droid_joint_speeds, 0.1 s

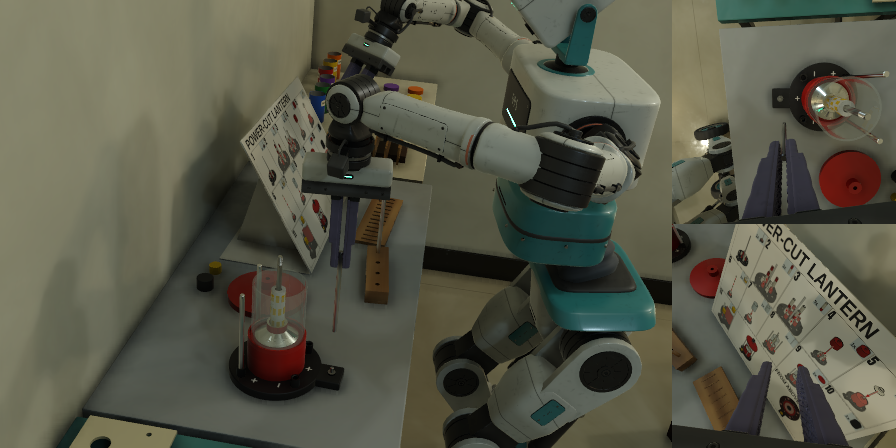R joints 113 70 -94 121 -83 69 16, 470 -221 241, 43 32 -85, 60 -80 0, 30. L joints 127 59 -118 98 -70 91 123, 451 336 209, -1 -1 -100, 100 -4 0, 7. Torso joints 289. Base. Camera 475 1348 819, -1 -88 -48, -100 -3 7

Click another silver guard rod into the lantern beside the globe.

[0.01, 0.00, 0.00, 0.00, 0.00, 0.00, 0.01, 0.76, -0.09, -0.04, -0.23, -0.61, -0.03, -0.15, 0.13, 1.00, -0.001, 0.000, 0.000, 0.00]
